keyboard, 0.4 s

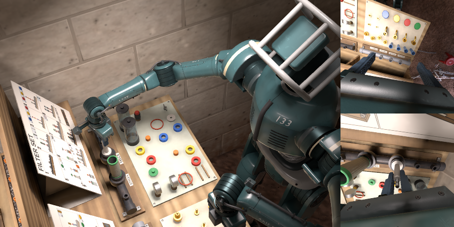R -332 1367 965, -1 100 0, -70 -1 71, 16. L 93 1116 491, 0 100 0, 48 0 -88, 110. Base. Camera 1530, -4 78 62, 100 5 0

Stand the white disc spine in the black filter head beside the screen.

R> d1 f7 x16
